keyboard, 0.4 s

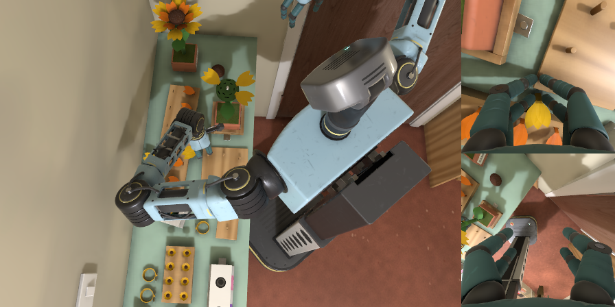R 206 931 724, -1 100 1, 79 0 61, 74, tips 19 -45 131, 19 45 131, -19 45 131, -19 -45 131. L -91 1263 415, 12 99 -6, 30 -9 -95, 2, tips 19 9 130, 19 -9 130, -19 -12 130, -19 14 131. Base. Camera 1284, 0 95 30, 100 0 0

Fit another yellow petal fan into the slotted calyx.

L> r12 i2 l6 x1
